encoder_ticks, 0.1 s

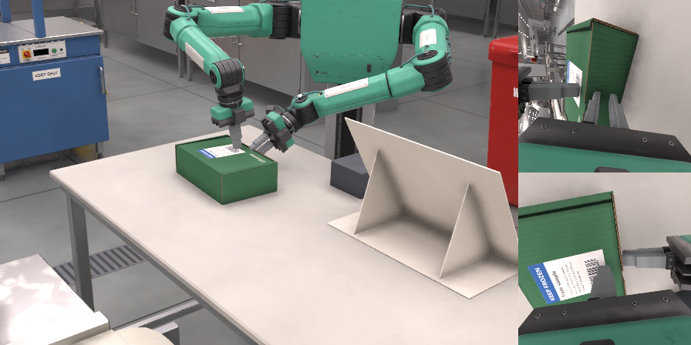R joints 96 40 -106 82 -75 80 -6, 658 -250 96, -11 10 -99, -70 70 15, 0. L joints 84 5 -110 92 15 -41 -4, 618 -214 58, 61 -62 -50, -35 35 -87, 16. Torso joints 602. Base. Camera 2431 200 759, -90 -20 -38, -22 98 1
3145,2502,844,2979,1197,2961,1981,0,3000,2102,801,3095,2222,1583,2008,16,602,0,0,2048

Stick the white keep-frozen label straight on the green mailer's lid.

3158,2503,854,2990,1211,2982,1989,1,3005,2106,801,3105,2227,1578,2006,16,601,0,0,2048
